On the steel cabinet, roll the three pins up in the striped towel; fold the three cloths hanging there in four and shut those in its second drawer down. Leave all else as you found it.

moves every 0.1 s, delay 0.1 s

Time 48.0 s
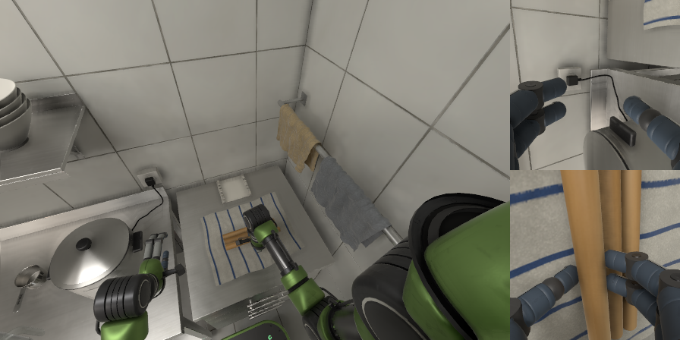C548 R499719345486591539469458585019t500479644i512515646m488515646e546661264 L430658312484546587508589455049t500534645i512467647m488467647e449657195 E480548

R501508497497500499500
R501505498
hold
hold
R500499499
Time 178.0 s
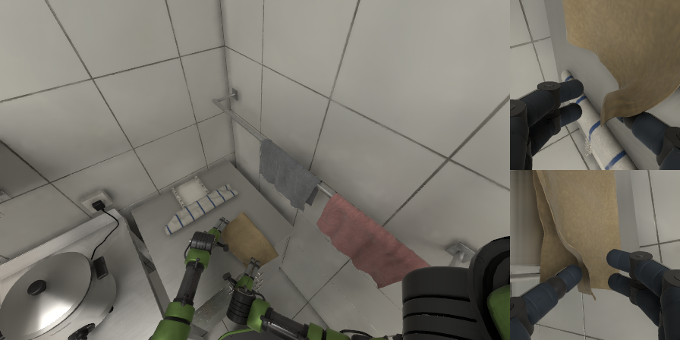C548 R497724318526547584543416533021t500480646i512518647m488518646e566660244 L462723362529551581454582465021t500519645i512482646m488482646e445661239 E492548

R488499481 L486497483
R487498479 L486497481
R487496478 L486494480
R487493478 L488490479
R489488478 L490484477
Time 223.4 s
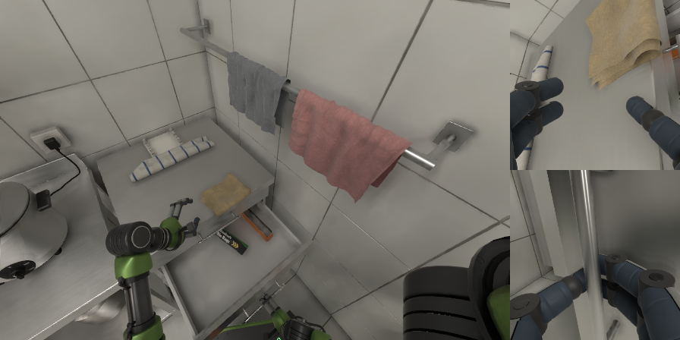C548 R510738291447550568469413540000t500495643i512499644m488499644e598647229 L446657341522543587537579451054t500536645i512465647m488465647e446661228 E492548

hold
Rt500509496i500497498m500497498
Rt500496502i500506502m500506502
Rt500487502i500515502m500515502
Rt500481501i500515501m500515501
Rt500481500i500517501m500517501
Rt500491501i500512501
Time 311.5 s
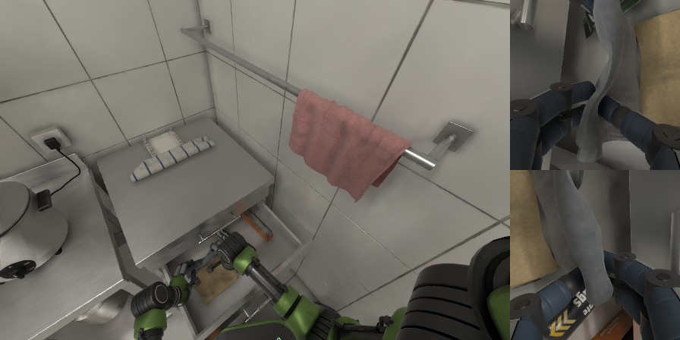C548 R461718330448571547456431557000t500491646i512507648m488506648e547660256 L440718313507560580544570443000t500508643i512492645m488492646e457653200 E492548

R509517489493500494500 L509518489492500495500
R509517489492500494500 L509518489492500494500
R509517489492500494500 L509517488491500494500
R509516488491500493500 L509516488491500493500
R509515488490500492500 L509516488490500492500
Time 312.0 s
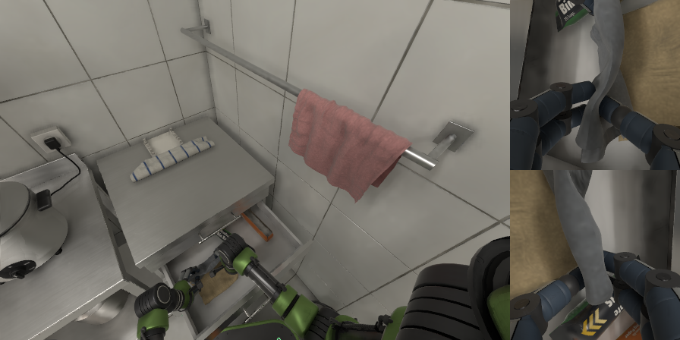C548 R465724326454579540451440563000t500491646i512507648m488506648e545660258 L443724309512567573549560437000t500508643i512492645m488492646e457654202 E492548

R509515488489500492500 L509516488490500492500
R509515488489500492500 L509515488489500492500
R509515488489500492500 L509515488489500492500
R508514489490500492500 L509514489490500492500
R508513490491500492500 L508513489491501493500
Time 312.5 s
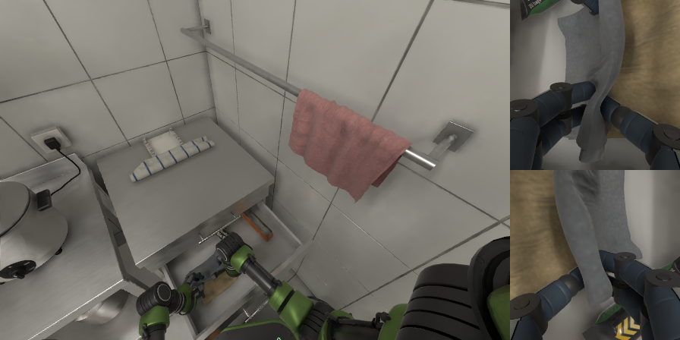C548 R468731321463589528445455571000t500491646i512507647m488506648e542659261 L447731304520575563555545429000t500508643i512492645m488492646e456656205 E492548

R507510491492500494500 L507510491492501494500
R505507493494500496500 L505507493494500495500
hold
hold
hold
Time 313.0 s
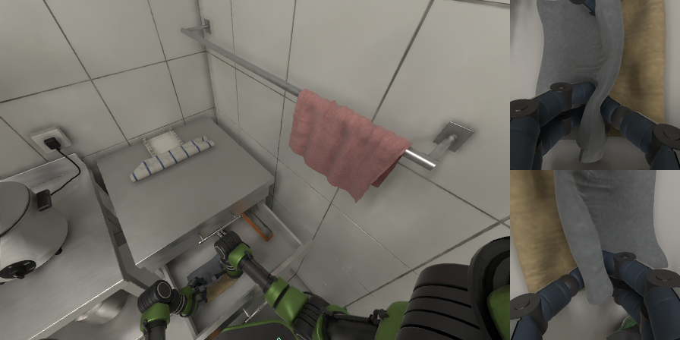C548 R471734318469593519442466574000t500491646i512507647m488506648e540659263 L449735301526579556558534426000t500508643i512492645m488492646e455656208 E492548

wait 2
R501499499 L501499499
Rt500506497i500496498m500495497 L501499498t500501500i500499500m500500499
R502498498t500495499i500506499m500506499 L502498497t500509501i500492501m500492500
R503498497t500486499i500515499m500516498 L503498497t500516502i500486502m500486501
R503498496t500484500i500516499m500518499 L503497496t500516502i500486502m500485502
R503497496i500513500 L503497496t500510501i500490501m500490501
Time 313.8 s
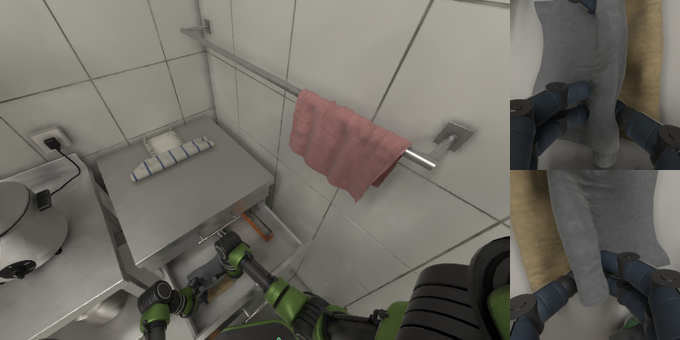C548 R471734318470593519442466574014t500483645i512515647m488514647e540659262 L449734301526579556558534426018t500518645i512483646m488483646e456656207 E492548

R503497496m500507500 L503497496i500495500
R503497496i500502500 L503497496
R503498496 L503498496
R502497496 L503498496
R502497496 L503497496
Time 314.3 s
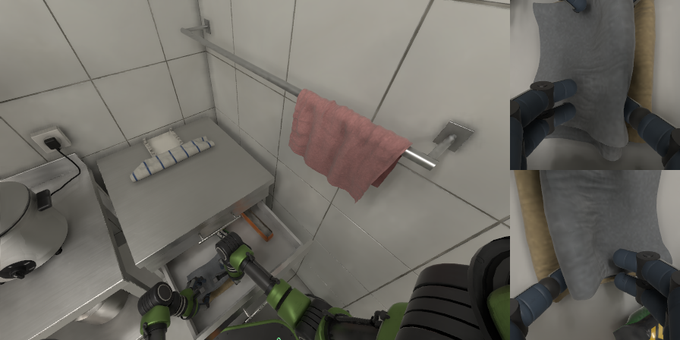C548 R472733316470593519442466574032t500475646i512524646m488524646e542659261 L450733299526579556558534426032t500525646i512476647m488476647e456656205 E492548

R503497496 L503497496
R503497496 L503496497
R503496496 L503496497
R502492497501500500500 L502492497501500501500
R502487498502500501500 L501487498
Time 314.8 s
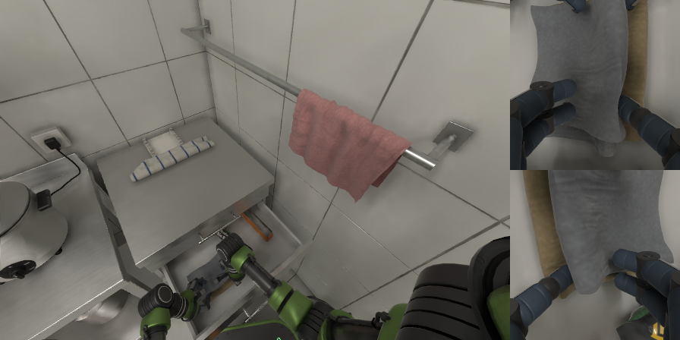C548 R473732315469593519442466574032t500474646i512524646m488524646e543660260 L451732298526579556558534426032t500525646i512476647m488476647e456655203 E492548

R501481499 L501481499503500502500
R500476500503500503500 L500476499503500503500
R500472500504500503500 L500472500505500503500
R501470501506500504500 L500469502506500504500
R502466503509500506500 L502466503508500506500
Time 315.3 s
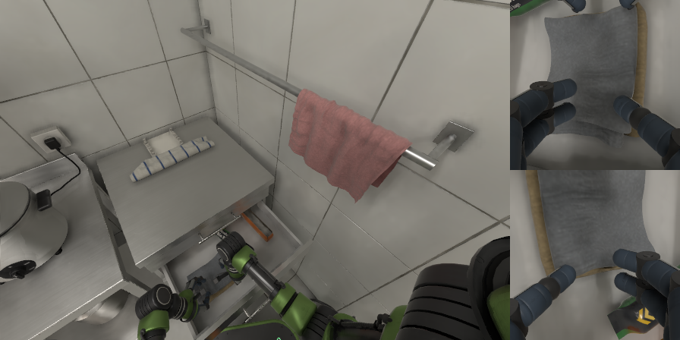C548 R473723315466591524444461573032t500475646i512524646m488524646e546660257 L451723298523577560556540428032t500525646i512476647m488476647e457653199 E492548

R503463506511500509500 L503463506511500509500
R504461507514500511500 L504461507514500511500
R504461508515500512500 L504461508515500511500
R504466507513500510500 L504466507514500510500
R503474505510500508500 L504474505511500508500
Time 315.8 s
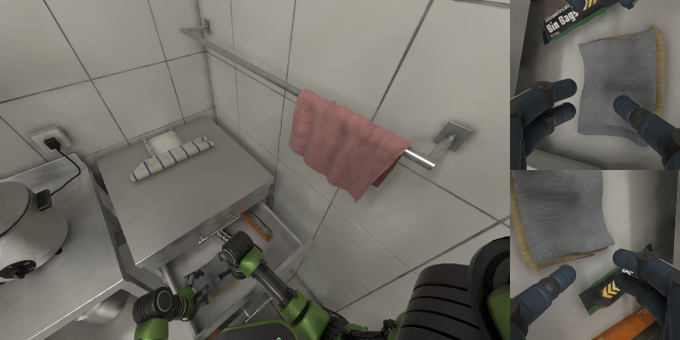C548 R474708318455580538450441564032t500475646i512524646m488524646e554661250 L452708301513568572550558436032t500525646i512476647m488476647e454649189 E492548

R502484503 L502484504
R501492502504500502500 L501492502
hold
hold
hold
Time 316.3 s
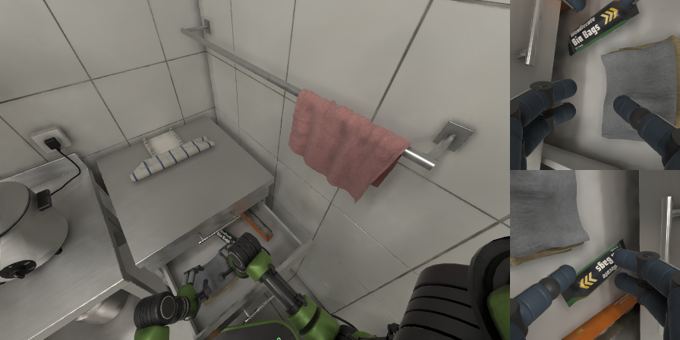C548 R475704319452576543453436560032t500475646i512524646m488524646e556661248 L453704303510564576547564439032t500525646i512476647m488476647e452647186 E492548

R500499499 L501499499
R500497499 L501497499
R500492499e500493500 L500492499e500493500
R500486500e500486500 L500486500e501486500
R500479500e500478500 L500480500e501478500
R501474500e500474500 L500474500e500474500
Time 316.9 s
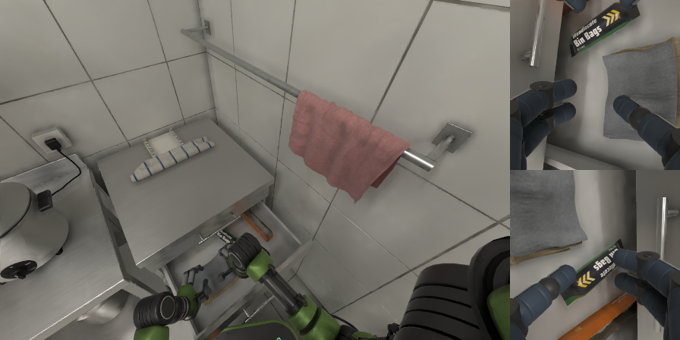C548 R474703319452576543453436560032t500475646i512524646m488524646e556660248 L453703302510564576547564439032t500525646i512476647m488476647e452646186 E492548

R501468500e500472500 L500468500e500472500
R501466499e500472500 L500466500e500471499
R500467499e500472500 L501467499e500471499
R500470499e500472500 L501470499e500472499
R500471500e500472500 L501471499e500472500
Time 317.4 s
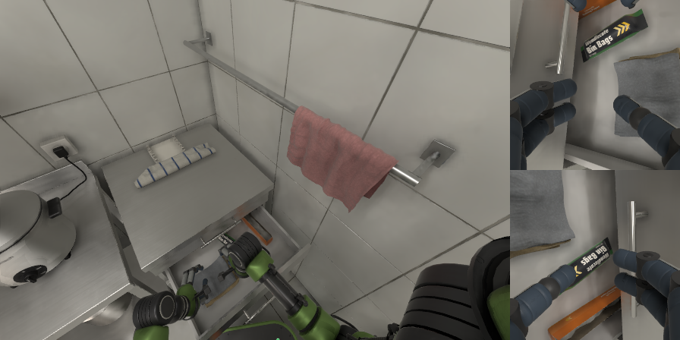C548 R475702319452576543453436560032t500475646i512524646m488524646e556660248 L453702303510564576547564439032t500525646i512476647m488476647e452646186 E492548

R500471500e500472500 L500471500e500472500
R500472500e500472500 L500472500e501472500
R500472500e500472500 L500471500e501472500
R500473500e500472500 L500473499e500472500
R500472499e500472500 L501472499e500472500
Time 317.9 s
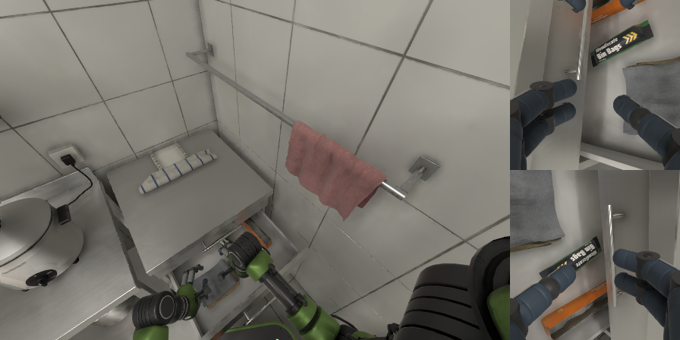C548 R474702319452576543453436560032t500475646i512524646m488524646e556661248 L453702303510564576547564439032t500525646i512476647m488476647e452647186 E492548

R501473499e501472499 L501473499e500472500
R501472499e501472499 L501472500e500472500
R501472500e500472500 L500472500e500472500
R500472500e500472500 L500472500e501472500
R500471500e500472500 L500471500e501472500
